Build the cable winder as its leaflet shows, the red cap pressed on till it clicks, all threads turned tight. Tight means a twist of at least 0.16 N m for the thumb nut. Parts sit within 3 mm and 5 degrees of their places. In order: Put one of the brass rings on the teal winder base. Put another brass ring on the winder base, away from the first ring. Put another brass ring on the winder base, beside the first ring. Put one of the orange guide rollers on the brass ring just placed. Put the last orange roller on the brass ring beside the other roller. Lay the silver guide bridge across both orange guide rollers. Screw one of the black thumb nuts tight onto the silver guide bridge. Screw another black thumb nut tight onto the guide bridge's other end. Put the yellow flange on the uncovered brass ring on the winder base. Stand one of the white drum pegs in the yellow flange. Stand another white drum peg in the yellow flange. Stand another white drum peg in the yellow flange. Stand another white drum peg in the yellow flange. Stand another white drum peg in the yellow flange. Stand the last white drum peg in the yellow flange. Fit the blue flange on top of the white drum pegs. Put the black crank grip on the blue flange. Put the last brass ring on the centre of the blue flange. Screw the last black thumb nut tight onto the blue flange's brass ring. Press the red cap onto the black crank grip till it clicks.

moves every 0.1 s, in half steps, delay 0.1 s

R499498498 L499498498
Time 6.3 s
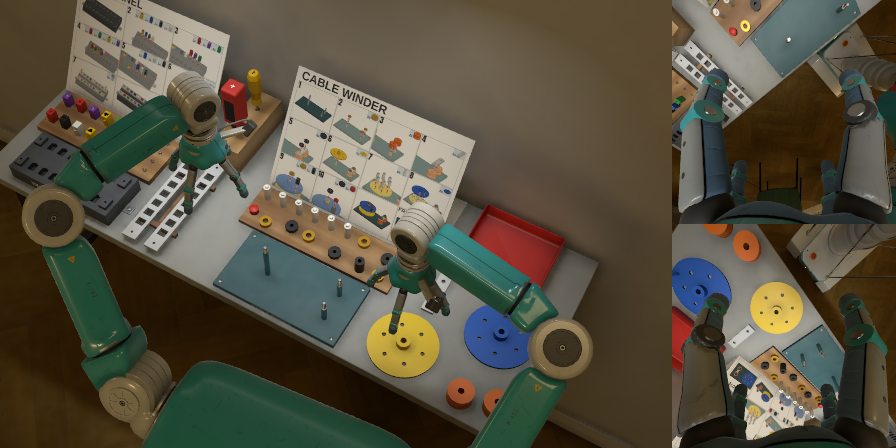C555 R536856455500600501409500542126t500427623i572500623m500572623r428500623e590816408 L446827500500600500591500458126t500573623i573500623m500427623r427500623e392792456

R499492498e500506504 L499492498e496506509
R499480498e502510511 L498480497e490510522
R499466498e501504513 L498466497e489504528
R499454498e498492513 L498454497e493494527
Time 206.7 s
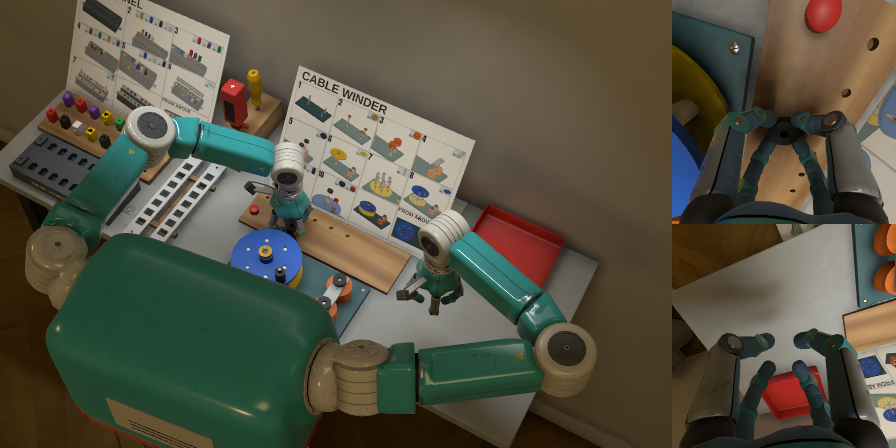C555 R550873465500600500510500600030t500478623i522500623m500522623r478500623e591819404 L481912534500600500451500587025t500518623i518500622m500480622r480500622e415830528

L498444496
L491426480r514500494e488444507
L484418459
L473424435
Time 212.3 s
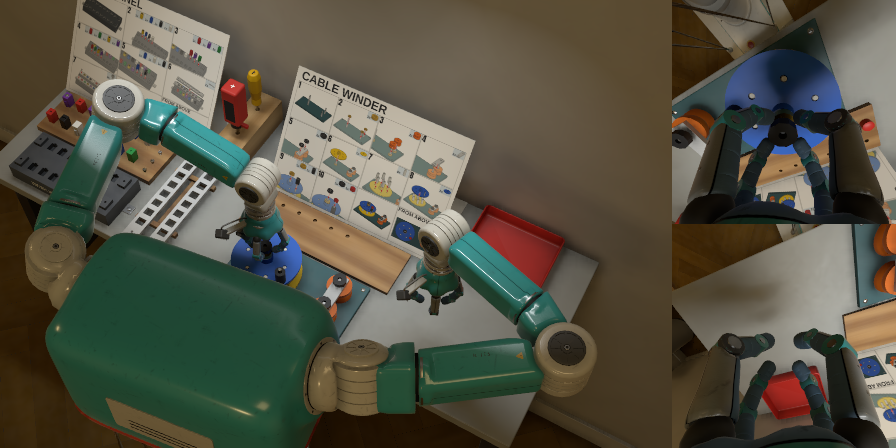C555 R550873465500600500510500600030t500478623i522500623m500522623r478500623e591819404 L468889505500600500403500525034t500523622i523500623m500475623r476500623e404815532

L500498500500424500500t500502500i502500500r499500500
L499496498501392502500i502500500
L501496497501382502500t500502500r498500500
L501498497503380501500m500499500e502490499
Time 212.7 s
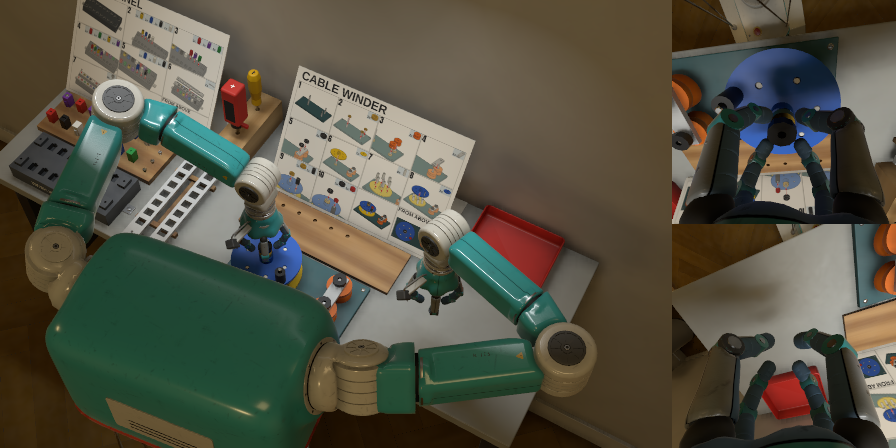C555 R550873465500600500510500600030t500478623i522500623m500522623r478500623e591819404 L468889505499600500406499466037t500525622i525500623m500475623r475500623e404815532

L500498500502382499500
L499496498500382500500
L499498498500382500500
L500498500501380502500
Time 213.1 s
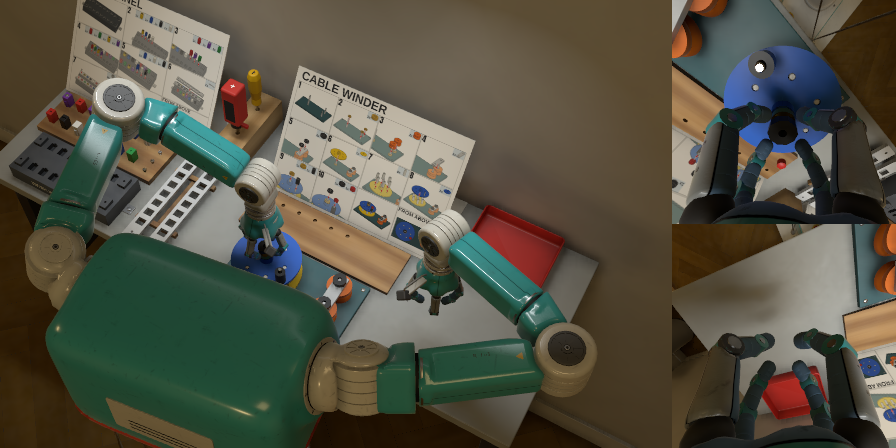C555 R550873465500600500510500600030t500478623i522500623m500522623r478500623e591819404 L468889505500600500467500406039t500526622i526500623m500474623r474500623e404814531

L499498498501382502500e502492499
L499496498500382500500
L499496498500380500500
L499498498500380500500
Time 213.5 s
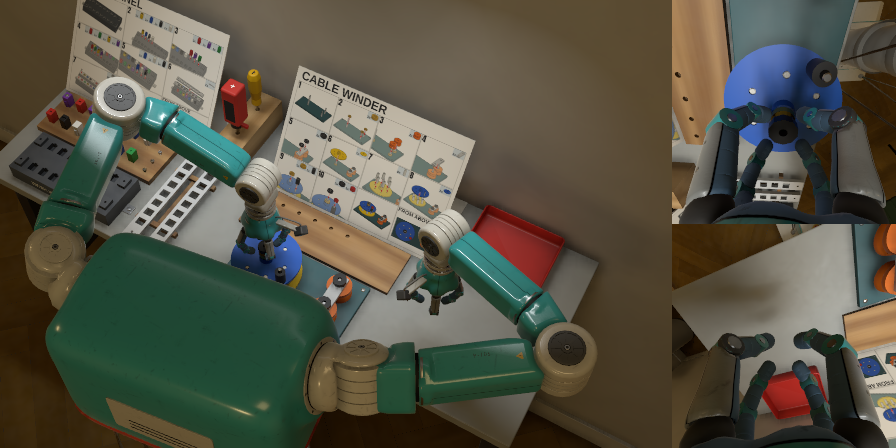C555 R550873465500600500510500600030t500478623i522500623m500522623r478500623e591819404 L468889505500600500553500415039t500526622i526500623m500474623r474500623e404813531

L500498500501380502500e504492498
L500498500501380502500
L499496498501380502500
L499498498500380500500
